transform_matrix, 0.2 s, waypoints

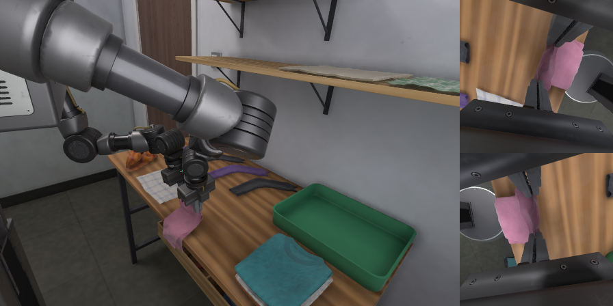R 438 -51 80, 13 22 -97, 96 20 17, 3. L 430 38 81, 20 -11 -97, -96 -21 -18, 2. Base. Camera 183 -663 585, 47 78 -41, 87 -49 5
right matrix: -0.234 0.964 0.128 0.438 0.954 0.203 0.221 -0.051 0.187 0.174 -0.967 0.080; gripper: 0.003
left matrix: 0.185 -0.962 0.200 0.430 -0.972 -0.209 -0.106 0.038 0.143 -0.175 -0.974 0.081; gripper: 0.002
base: 0.000 0.000 0.000

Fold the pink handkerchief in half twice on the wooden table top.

right matrix: -0.232 0.966 0.117 0.449 0.955 0.203 0.217 -0.049 0.186 0.162 -0.969 0.077; gripper: 0.001
left matrix: 0.183 -0.964 0.195 0.441 -0.973 -0.206 -0.103 0.040 0.140 -0.170 -0.975 0.078; gripper: 0.003
